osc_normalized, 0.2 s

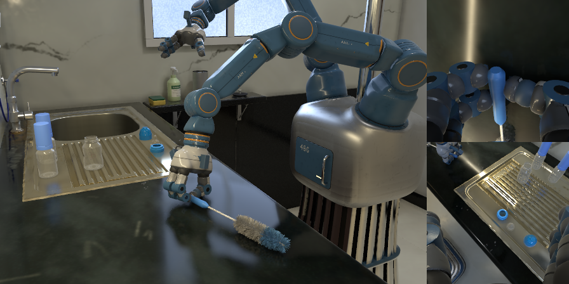R 499 -314 309, 59 55 -59, 69 -72 1, 115, tips 0 -72 116, 15 70 117, -15 70 117. L 672 168 16, 28 25 -93, -90 -27 -34, 10, tips 0 17 106, 16 -17 108, -15 -16 108. Camera 950 920 402, -40 -87 -30, -91 42 0

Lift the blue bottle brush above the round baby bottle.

[0.000, 0.000, 0.000, 0.000, 0.000, 0.000, -1.00, 0.000, 0.000, 0.000, 0.000, 0.000, 0.000, 0.000, 0.000, 0.000, 0.000, 0.000, 0.000, 0.000, 0.000, 0.000, 1.00, 0.000, -0.022, -0.018, 0.000, 0.015, -0.010, 0.000, 0.018, -0.013]
